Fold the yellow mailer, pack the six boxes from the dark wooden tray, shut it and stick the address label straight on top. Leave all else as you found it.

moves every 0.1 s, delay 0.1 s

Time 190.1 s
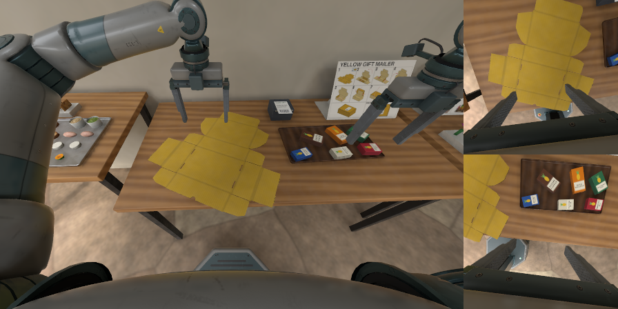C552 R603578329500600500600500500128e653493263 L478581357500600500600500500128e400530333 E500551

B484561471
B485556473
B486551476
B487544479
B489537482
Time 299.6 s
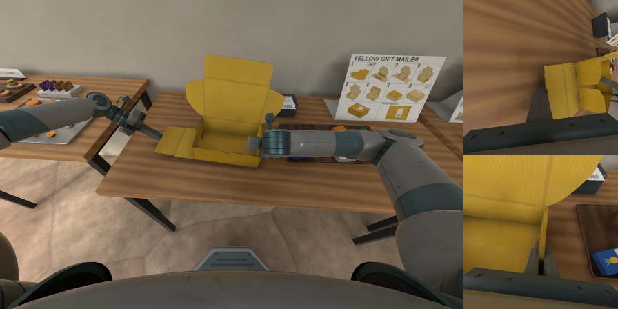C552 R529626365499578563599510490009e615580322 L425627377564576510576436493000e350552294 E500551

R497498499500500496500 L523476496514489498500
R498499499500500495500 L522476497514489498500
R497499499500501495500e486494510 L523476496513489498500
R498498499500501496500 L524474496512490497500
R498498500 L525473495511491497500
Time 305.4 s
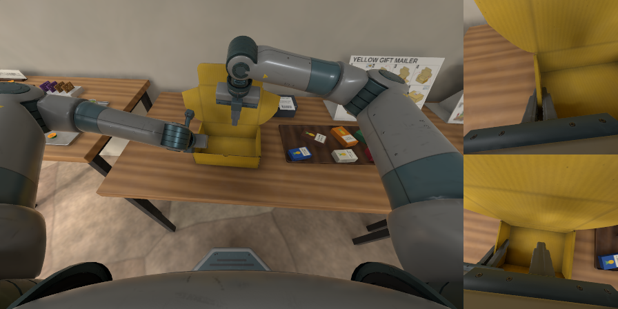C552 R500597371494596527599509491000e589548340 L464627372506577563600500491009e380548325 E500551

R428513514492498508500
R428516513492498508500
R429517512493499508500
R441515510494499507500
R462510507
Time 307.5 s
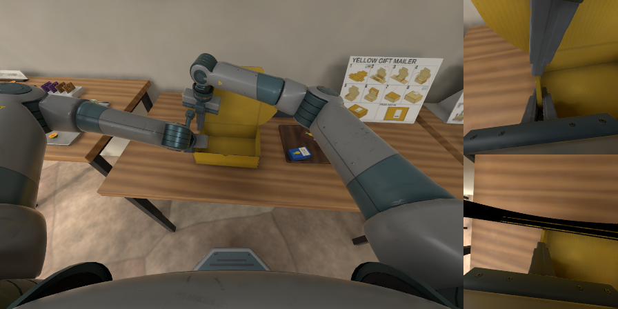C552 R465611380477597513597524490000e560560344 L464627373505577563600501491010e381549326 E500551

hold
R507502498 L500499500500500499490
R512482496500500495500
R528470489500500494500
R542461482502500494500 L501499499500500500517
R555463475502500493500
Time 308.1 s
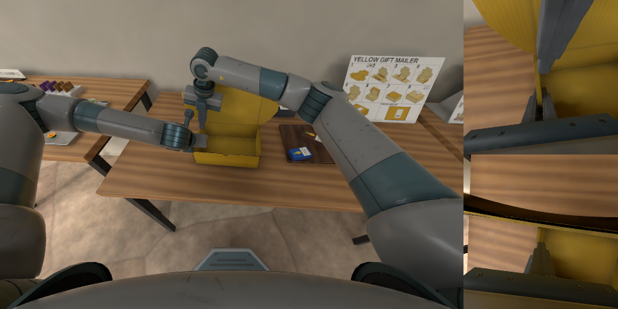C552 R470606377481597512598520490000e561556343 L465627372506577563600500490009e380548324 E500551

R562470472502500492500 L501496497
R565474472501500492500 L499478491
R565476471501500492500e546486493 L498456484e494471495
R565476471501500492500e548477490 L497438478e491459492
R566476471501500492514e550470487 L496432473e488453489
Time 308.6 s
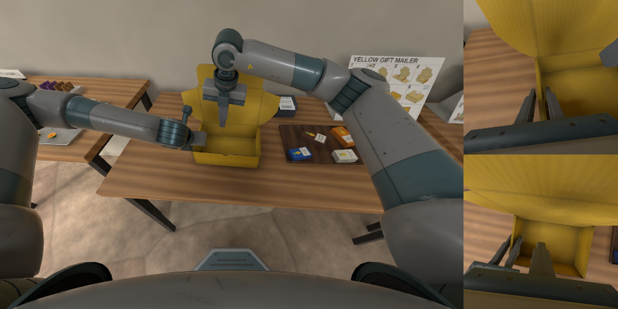C552 R494595367491598516599511491000e579548341 L464619369506577563600500491026e379545324 E500551

R567477471500500492507e551467484 L491433468498502501500e484453482
R567478472500500493500e554462479 L485438463496506503504e477454474
R567479472499500495508e555467476 L474448461492513506500e464458459
R566478473498499496518e555475473 L464458459488520509503
R566479473497499497500e557486470 L457466456485525511500
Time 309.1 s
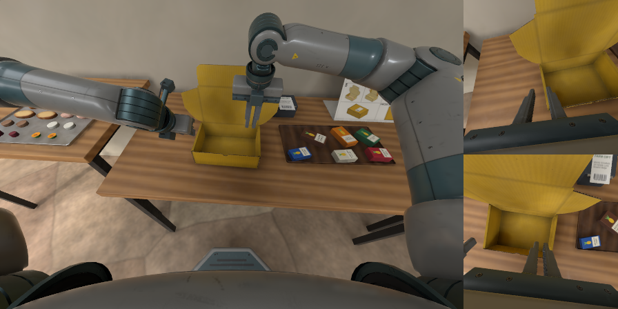C552 R519587356499599517600502491022e600536335 L458595357508581559598503482033e371527316 E500551

R566479473496498498511e556491467 L454470451483528511503
R567479473496498499500e557495463 L454472447483529511500
R567479474496498499511e558495459 L454473444483530511503
R568479474496498499500 L454474444483530512500
R568480474496498499512e553494452 L453474446482530512500
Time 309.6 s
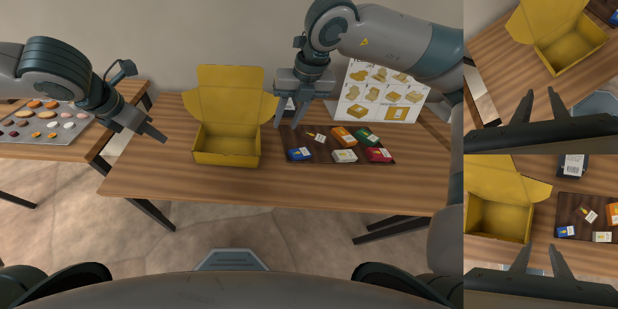C552 R545579346500599513600501493044e624531322 L440583338512592536584510446039e352519290 E500551

R567480474496498500500e551494448 L453474448482530512500
R567480474496498500511 L452473449482530512506
R567480474496498500500 L452472449482530513500
R567480474496498500511 L454474451483528512500
R567480474496498500500 L466481464487521509500
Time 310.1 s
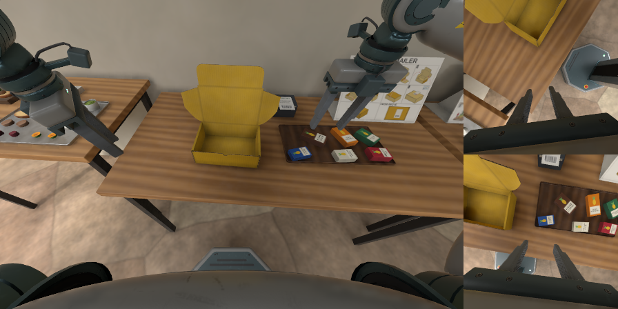C552 R572571337500600508600500496077e644530301 L421573318506599510554505416045e343521273 E500551

R567480474496498499511e532504447 L481489479492512506500
R567480474496498499500
R565481475496498499511 L497498496
R560483477496498500500
R553484479e516501458
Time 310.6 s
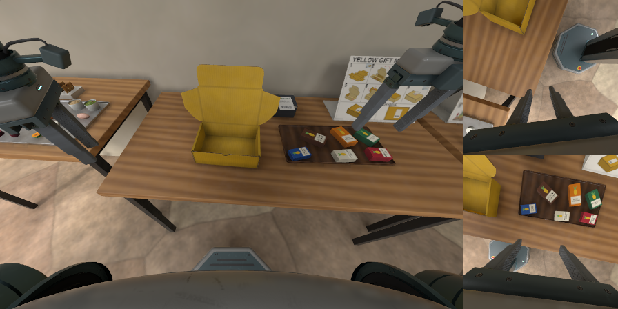C552 R598564327499600503600501499100e657532279 L414570311500600500541500409045e342521270 E500551

R545486481497499499500e513494461
R531490486e508490471
Re504494485
hold
R502499499
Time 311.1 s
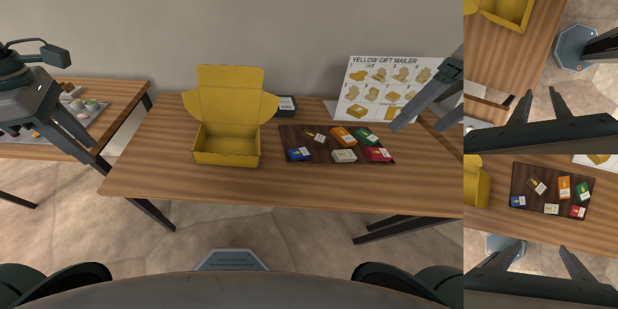C552 R612560322500600500600500500100e662531266 L414570311500600500541500409045e342521271 E500551

R501500499500500500500
R500499499
hold
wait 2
R499498499 L499500499
R499498499
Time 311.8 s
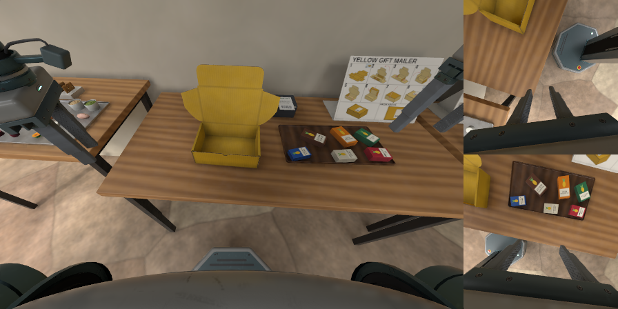C552 R612560322500600500600500500100e662531265 L414570311500600500541500409045e342521270 E500551

hold
hold
hold
E492499
E468495
E439490
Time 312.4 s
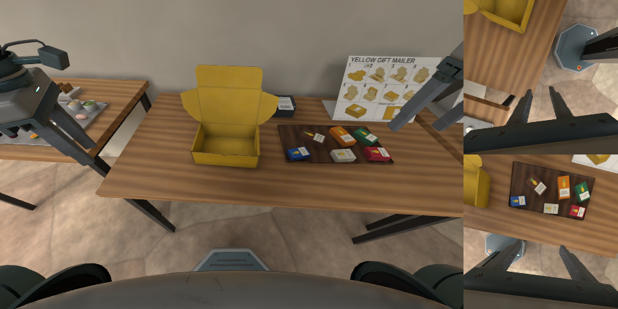C552 R611560324500600500600500502100e662531268 L413570309500600500543500410045e341521268 E499551

E419486
E419486
E442490
hold
hold
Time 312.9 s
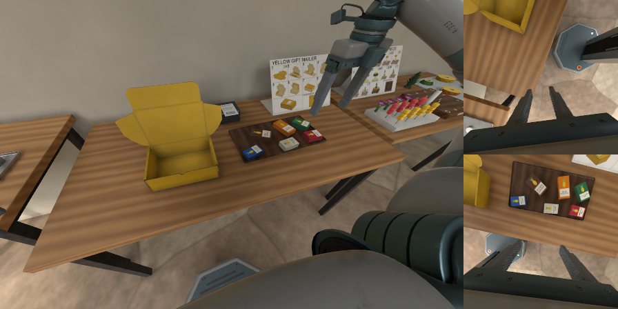C548 R571561356500600500593500537100e639532322 L391571272500600500572500431045e339522208 E478548

hold
hold
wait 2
R493506508500511500497
R487513516500522500493
R482519523500530500500
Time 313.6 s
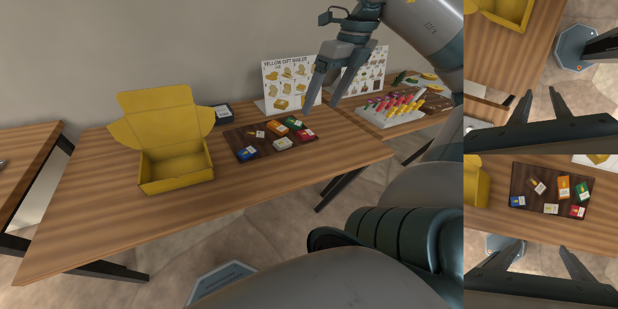C548 R568561358500600500593500538097e636532326 L390571269500600500574500433045e339522204 E477547

R480521526500534500497
R479521526500535500500e485497516
R479520526501535500497
R479521526501535500500
R479521527501535500497
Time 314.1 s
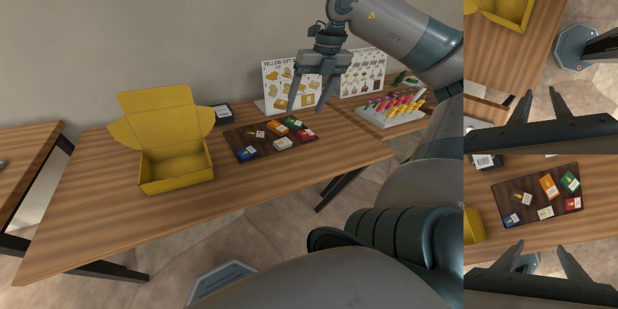C548 R559570369500600499599500489087e629531333 L390571269500600500574500433045e340522204 E477547

R479521527501535500500 L500499499
R479521527501535500500
R479521527501535500500
R479521526501535500497e479498517
R480521527501535500500
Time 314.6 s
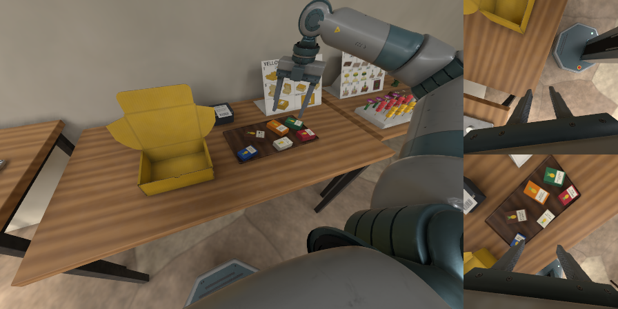C548 R551578379500600500585500448084e623532339 L390571269500600500574500433045e340522203 E477547

R479520527501535501500
R479521527501535501500
R480521526500535501500
R479521526500535500500
R479521527501535500500
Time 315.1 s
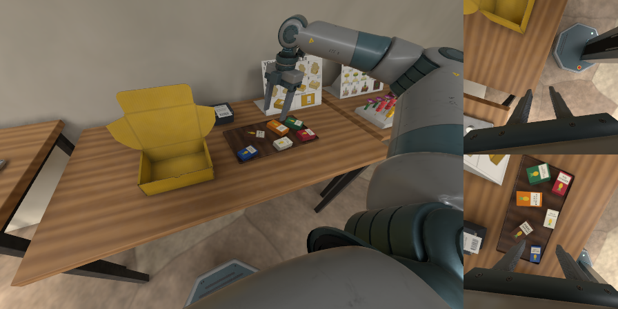C548 R542587391500600499547499412081e612532347 L390571269500600500574500433045e340522203 E477547

R479522527501535500500
R479524527501535500500
R480530526501535500500e473507516
R481538525501533500500e474510515
R485551519501525500500
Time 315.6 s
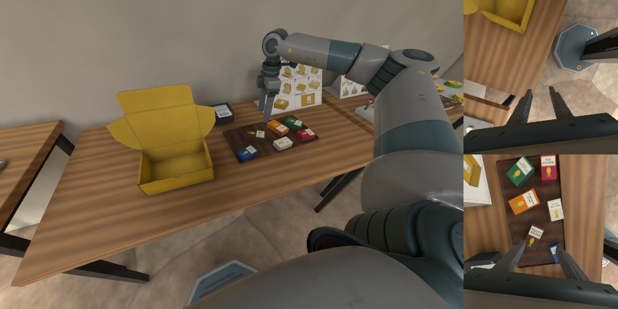C548 R535596401500600499505499400081e604534352 L390571269500600500574500433045e340522203 E477547

R491558512501516500500
R496547505
R499527501501503501500
hold
hold
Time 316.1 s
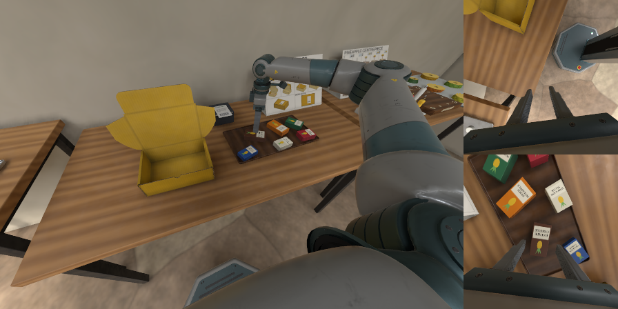C548 R531615406500600499482499402081e599541355 L390571269500600500574500433045e340522203 E477547

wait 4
R501500499
hold
R501500500
hold
hold
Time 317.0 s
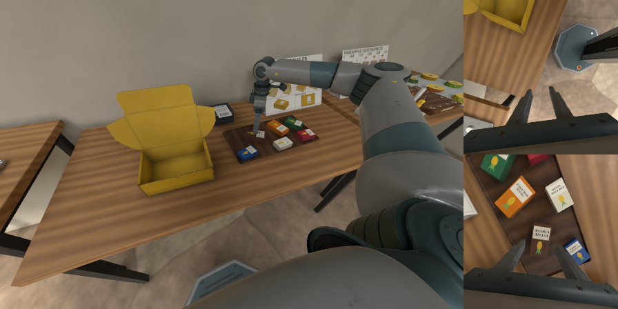C548 R531616406500600500481500402081e599541355 L390571269500600500574500433045e340522203 E477547

hold
R501513500500501500500
R502528502
R502538502
R502538501
R501527500
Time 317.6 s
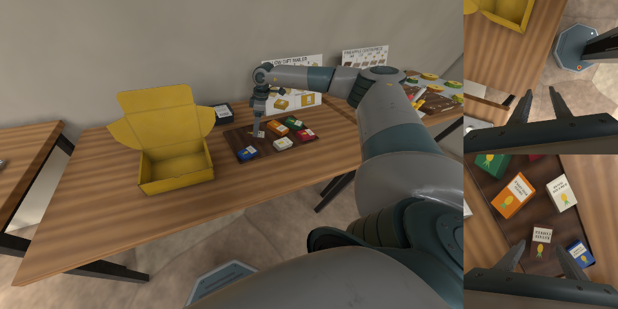C548 R531622407500600500481500402081e599545356 L390571269500600500574500433045e340522203 E477547

hold
hold
hold
hold
R500499500500501500494
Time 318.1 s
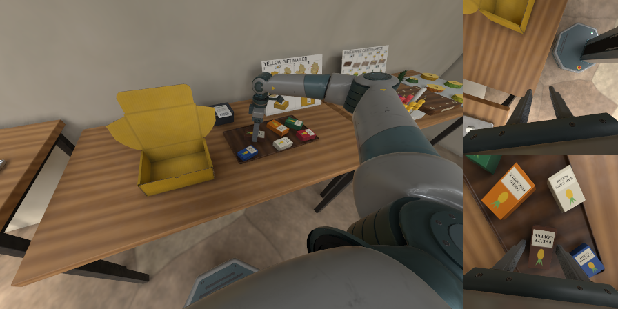C548 R531629407500600500481500402081e598548356 L390571269500600500574500433045e340522203 E477547

hold
R500499499500500500494
hold
R501499499500500500494
hold
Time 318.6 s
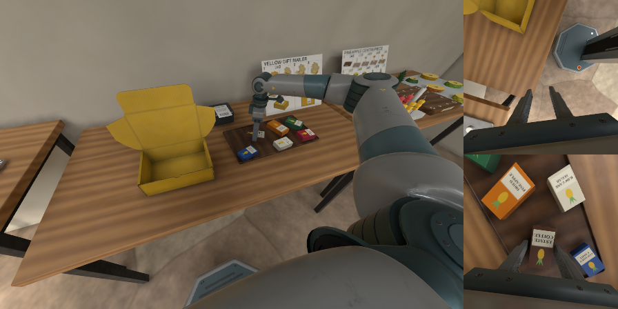C548 R531629407500600500480500402063e598548356 L390571269500600500574500433045e340522203 E477547

R501499499500500500494
hold
R500499499500500500494
hold
R500499499500500500494
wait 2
R500476499
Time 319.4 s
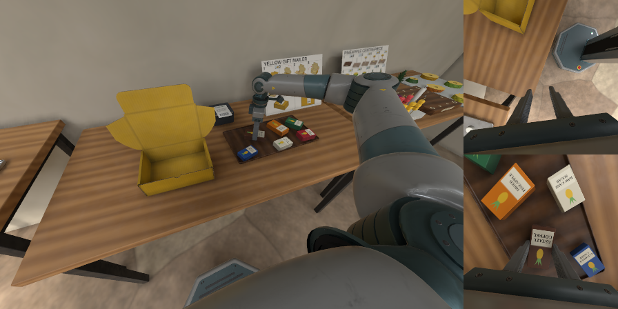C548 R531629407500600500480500402056e598548356 L390571269500600500574500433045e340522203 E477547

R500454499e502478498
R499434498501498500500e501468498
R498429494500494500500
R493437487500486500500
R489449480500477500500
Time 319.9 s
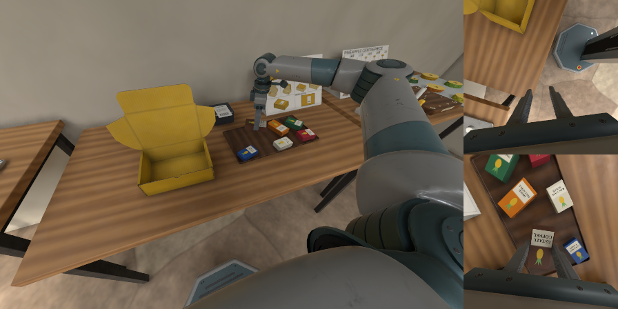C548 R530608406500600500486500401056e599538355 L390571269500600500574500433045e340522203 E477547

R486466475500470500500
R484478472500467500500
R483488471499466500500
R482494471499466500500
R482497471500465500500
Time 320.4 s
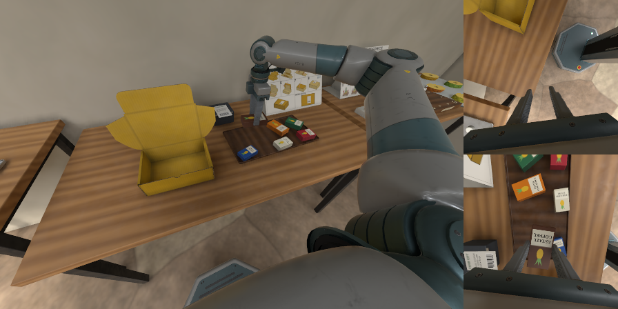C548 R524598396500600500529500404056e599534355 L390571269500600500574500433045e340522203 E477547

R483498471500465500500
R483499470500465500500e493498503
R483499470499466500500e493498503
R483499470500466500500e490498504
R482499471500466500500e490498504
